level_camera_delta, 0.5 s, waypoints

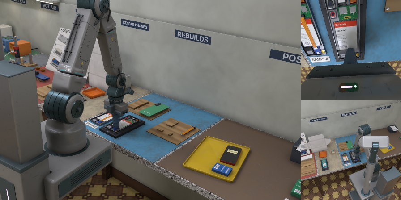R -131 738 1379, 0 100 0, 76 0 -65, 0. Base. Camera 771, 1 40 92, 100 -3 0

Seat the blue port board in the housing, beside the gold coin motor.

R500495500500501500530 B500500500
